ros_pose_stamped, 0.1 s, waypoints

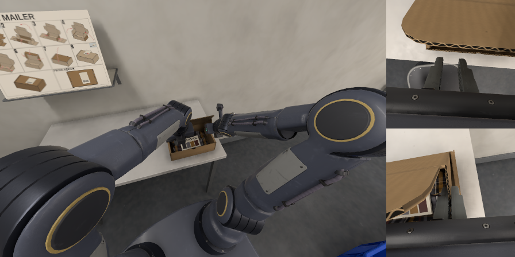R 424 -333 136, 62 -12 -77, -24 -97 -4, 2. L 394 -142 173, 24 -4 -97, -18 -98 0, 22. Base. Camera 42 -36 665, 60 -30 -74, -45 -90 0
right_pose: {position: {x: 0.4241, y: -0.3328, z: 0.1358}, orientation: {x: 0.934, y: -0.121, z: 0.335, w: 0.021}}
right_gripper: {position: 0.0023}
left_pose: {position: {x: 0.3945, y: -0.1424, z: 0.1727}, orientation: {x: 0.988, y: -0.089, z: 0.123, w: 0.011}}
left_gripper: {position: 0.0223}
base: {forward: 0.0000, left: 0.0000, turn_left: 0.000}

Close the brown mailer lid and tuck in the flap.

right_pose: {position: {x: 0.4246, y: -0.3337, z: 0.1348}, orientation: {x: 0.937, y: -0.118, z: 0.329, w: 0.023}}
right_gripper: {position: 0.0030}
left_pose: {position: {x: 0.4092, y: -0.1736, z: 0.1896}, orientation: {x: 0.993, y: -0.091, z: 0.073, w: 0.003}}
